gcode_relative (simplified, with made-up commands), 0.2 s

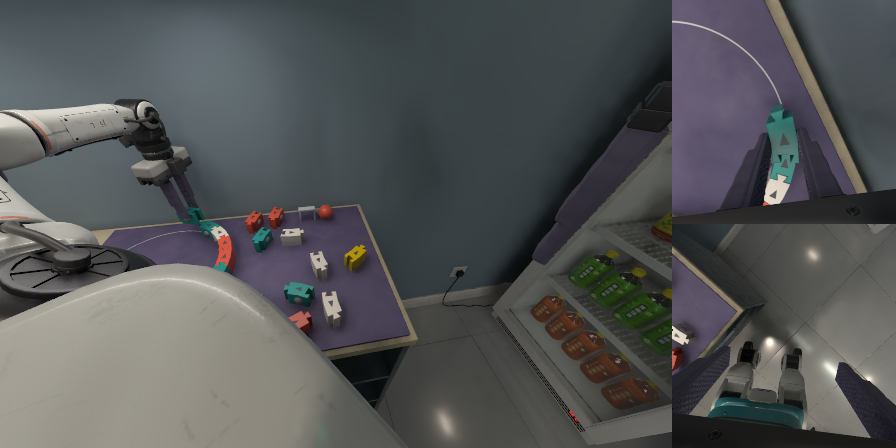R 371 -42 336, 0 0 -100, 0 -100 0, 128. L 186 742 94, 0 0 -100, 80 60 0, 32. Base. Head 46 40. Camera 129 61 486, 53 55 -64, 72 -70 0

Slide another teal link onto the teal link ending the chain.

T2 G91 G1 X0.5 Y0.7 Z-4.8 A0.0 B0.0 C-0.5 S21.1
